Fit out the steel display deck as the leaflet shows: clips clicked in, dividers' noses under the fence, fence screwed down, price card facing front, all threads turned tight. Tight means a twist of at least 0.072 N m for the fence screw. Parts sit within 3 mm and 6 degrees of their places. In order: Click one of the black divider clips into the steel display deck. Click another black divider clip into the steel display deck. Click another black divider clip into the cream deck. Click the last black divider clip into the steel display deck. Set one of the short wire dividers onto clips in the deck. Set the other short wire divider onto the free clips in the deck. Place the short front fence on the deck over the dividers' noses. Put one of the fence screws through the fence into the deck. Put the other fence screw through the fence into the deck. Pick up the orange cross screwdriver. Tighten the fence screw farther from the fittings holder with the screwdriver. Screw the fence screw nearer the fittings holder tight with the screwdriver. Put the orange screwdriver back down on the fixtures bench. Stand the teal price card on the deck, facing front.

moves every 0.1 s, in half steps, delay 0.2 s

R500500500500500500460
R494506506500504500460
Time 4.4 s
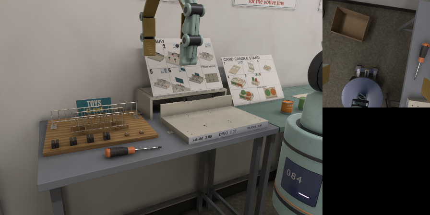C518 R500513385500600500456500590176e598369415

R486514516500510500460
R474528534500520500460
R462540551500530500460
R450550566500538500460
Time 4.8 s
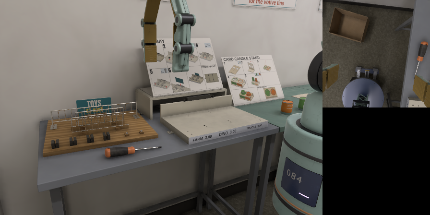C518 R499515387500600500461500592143e596370415

R444556572501542502460
R444560572501542502460
R446562571502542503460
R445564569504542502460
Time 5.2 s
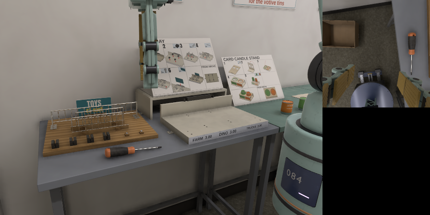C518 R488526400501600499487501599085e584373418

R448564570504544502500
R445564569504544502500
R446564571502542503500
R445564569503542505500
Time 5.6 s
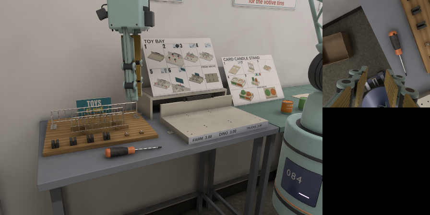C518 R477539415502600499518501598038e569379422

R448566570505542504500
R446564568504544502500
R446564568504544502500
R449562564502542503500
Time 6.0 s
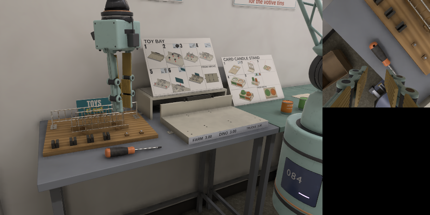C518 R465555431502600499551500586038e549389430

R453560559503542505500
R454560558503542505500
R458558556502544503500
R458556553504542502500
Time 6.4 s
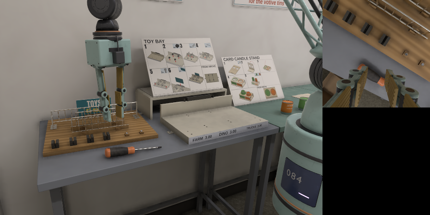C518 R455567444501600499575500566038e536398437

R461554549504540502500
R467544541502532503500
R476530530502522503500
R488514515502512503500
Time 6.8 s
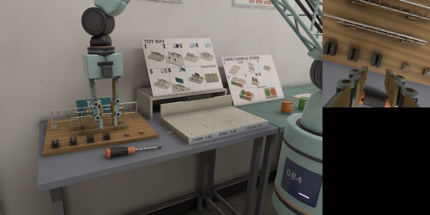C518 R448577453502600499589499545038e528406442

R495506503
hold
R500498500501500502500
R500500500
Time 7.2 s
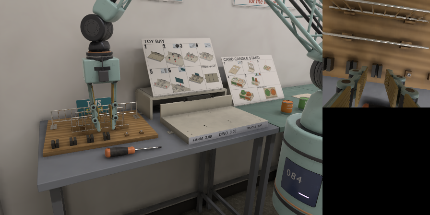C518 R445580456501600500593500538038e524409444

R500516500
R500540500501500502500
R499550503
R499538503
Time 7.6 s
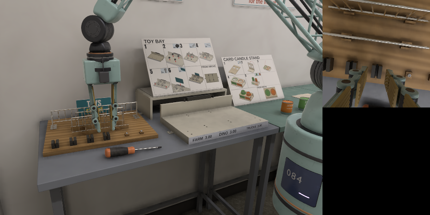C518 R445582456500600500593500538038e524409444

R500518500
R500506500
hold
R500500500500500500462
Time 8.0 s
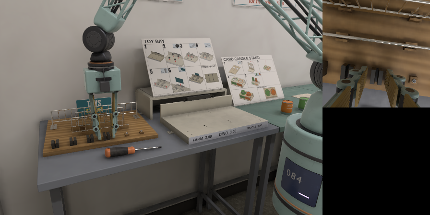C518 R445589456500600500593500538038e520414445

hold
hold
hold
hold
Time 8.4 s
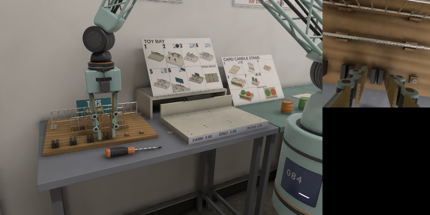C518 R445589456500600500593500538028e520413445

hold
hold
hold
R500480500
R500462500
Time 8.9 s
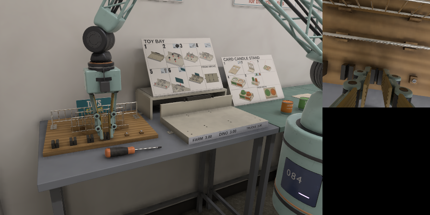C518 R445589456500600500593500538022e520413445

R502448499
R500456500
R500472500
hold
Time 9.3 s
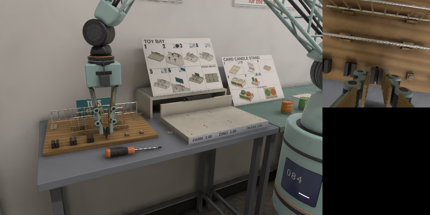C518 R445582456499600500593501538022e525409444

hold
hold
B499500500
B493500500
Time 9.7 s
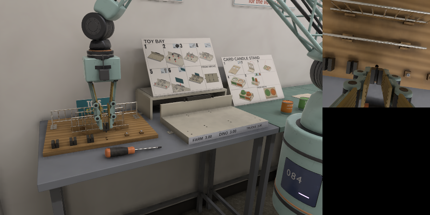C518 R445579456500600500593500538022e525408444

B480500500
B465500500
B453500500
B446500500
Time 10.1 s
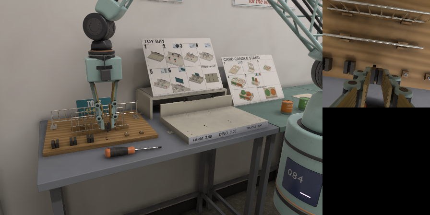C518 R448580458500600501593499538022e528408445

B442500500
B442501500
B447501500
B456500500
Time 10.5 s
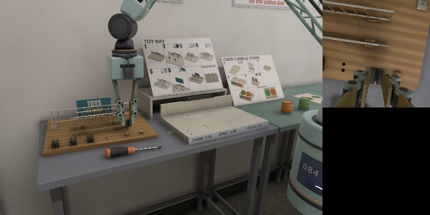C518 R470579469500600500593500538022e553408457

B469499500
B483500500
hold
hold
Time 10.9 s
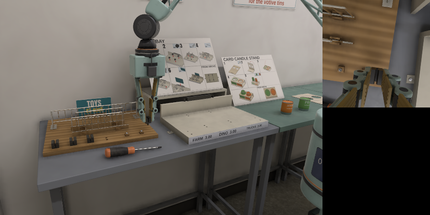C518 R485579476499600500593501538022e565408463

hold
hold
hold
hold
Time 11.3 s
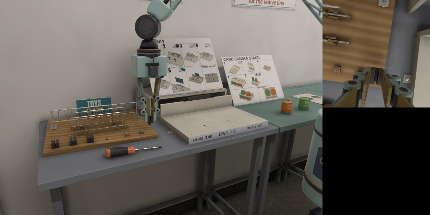C518 R485579476500600500593500538022e565408463

R511498510
R526496519
R550492537
R569490551500498500500
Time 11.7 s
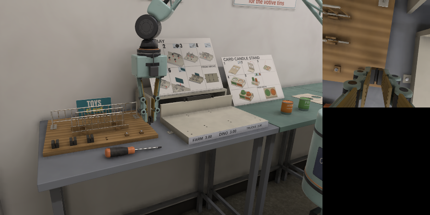C518 R486579476500600500593500538022e566408464

R581490559
R585492561501498497500
R586494563
R588496562501498494500
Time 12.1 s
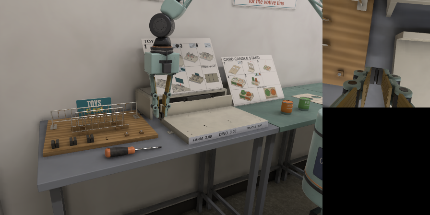C518 R501577487498600500592502539022e577400471

R588498562
R588502562502496496500
R587500565
R586500563502498496500
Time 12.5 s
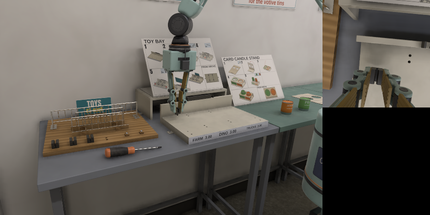C518 R517577499498600499592502540022e584396477

R585502561
R581504559502498496500
R578504557
R574508555501498494500
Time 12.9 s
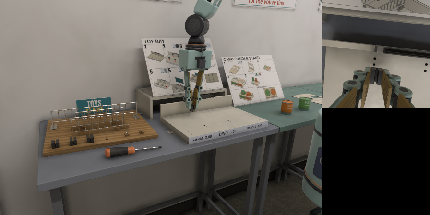C518 R535577512498600499591502541022e593392486

R569510551501498494500
R563510545502498496500
R549506535
R531504523503498498500
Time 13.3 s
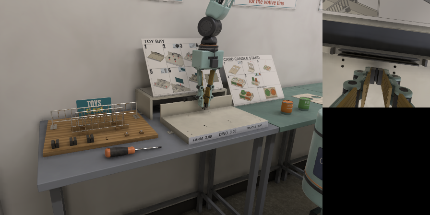C518 R552579524499600499590501543022e602390495

R512502511
R502500503
hold
hold
